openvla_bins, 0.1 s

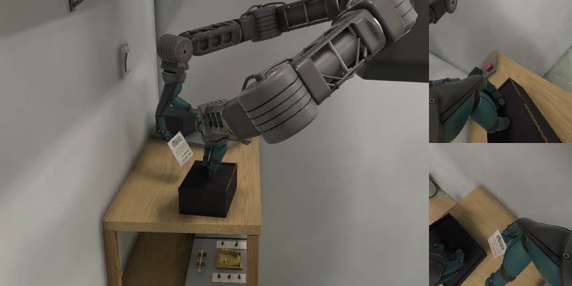R -82 -36 1364, 56 76 34, -83 52 19, 84, tips 15 -3 124, 21 96 125, 4 96 126, -13 97 122. L -3 69 1298, -20 87 46, -18 43 -89, 26, tips 15 -26 124, 21 -68 125, 4 -67 125, -12 -68 122. Base. Camera 1473, -1 -94 -35

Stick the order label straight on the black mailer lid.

128 128 128 128 128 128 221 128 128 128 128 128 128 128 128 128 128 128 128 128 128 128 116 128 130 71 128 128 128 128 128 128 128 128 128 128 128 128 128 128 128
